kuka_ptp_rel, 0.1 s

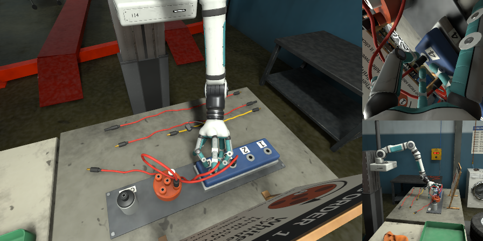R joints -15 68 97 -130 38 65, 708 54 96, 70 -30 -65, 29 95 -13, 33, tips 0 -24 147, 113 -37 129, 14 21 146, -14 20 146, -112 -37 130. Torso joints 894. Base. Camera 930 -163 637, -61 26 -75, 36 93 2

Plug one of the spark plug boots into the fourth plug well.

PTP_REL {A1 -0.46, A2 -2.64, A3 2.16, A4 2.15, A5 -1.04, A6 -2.13}
GRIP(34.3)
SET_middle({middle_x -2.6, middle_y -1.2, middle_z -0.7})
SET_little({little_x -1.0, little_y 0.1, little_z -0.7})
